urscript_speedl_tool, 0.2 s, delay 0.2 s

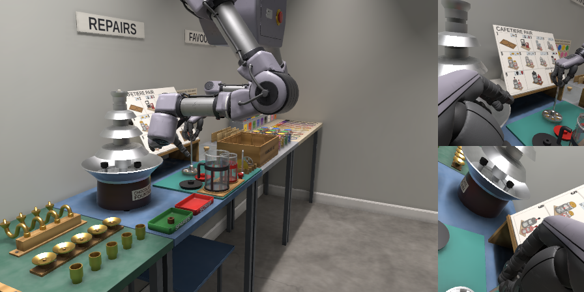R -117 337 1583, -13 99 -4, -81 -13 -58, 0, tips 15 40 123, 20 48 124, 5 54 125, -12 43 56, -28 40 51. L -139 271 1142, 38 68 63, 69 25 -68, 96, tips 15 11 123, 26 -103 125, 5 -104 125, -16 -104 122, -40 -101 104. Base. Camera 513, 0 23 97, 100 -1 0

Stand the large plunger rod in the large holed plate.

speedl(in_tool([0.001, -0.001, -0.002, 0.00, -0.07, 0.39]), a=5) # right
rq_move(255) # right
set_thumb([0.000, 0.000, 0.000]) # right
set_index([0.000, 0.000, 0.000]) # right
set_middle([0.000, 0.000, 0.000]) # right
set_ring([0.000, 0.000, 0.000]) # right
set_little([0.000, 0.000, 0.000]) # right
speedl(in_tool([0.000, 0.000, 0.000, 0.00, 0.00, 0.00]), a=5) # left
rq_move(0) # left
set_thumb([0.000, 0.000, 0.000]) # left
set_index([0.000, 0.000, 0.000]) # left
set_middle([0.000, 0.000, 0.000]) # left
set_ring([0.000, 0.000, 0.000]) # left
set_little([0.000, 0.000, 0.000]) # left
set_base([0.000, 0.000, 0.00])
